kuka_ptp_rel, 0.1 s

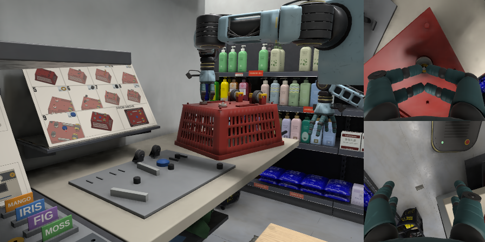R joints -12 14 7 126 17 -115 -87, 334 -302 46, 0 0 -100, 0 100 0, 112, tips 19 -66 131, 19 66 131, -19 66 131, -19 -66 131. L joints 91 35 -95 75 -88 86 8, 562 194 191, 0 0 -100, 84 -54 0, 5, tips 19 10 109, 19 -11 109, -19 -7 107, -19 7 107. Torso joints 742. Base. Camera -363 887 303, 84 -51 -17, -52 -85 0

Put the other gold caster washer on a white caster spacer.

L: GRIP(0.0)
